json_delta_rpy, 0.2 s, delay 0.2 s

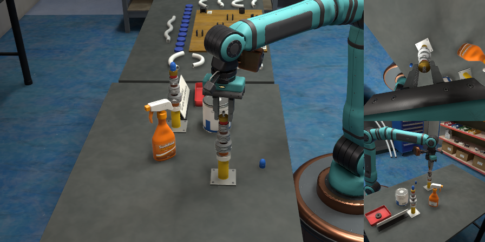R 645 240 228, 0 0 -100, 89 -46 0, 29. Camera 939 1421 967, -12 -84 -53, -98 17 -4

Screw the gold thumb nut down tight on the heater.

{"arm": {"grip": 0.00}}
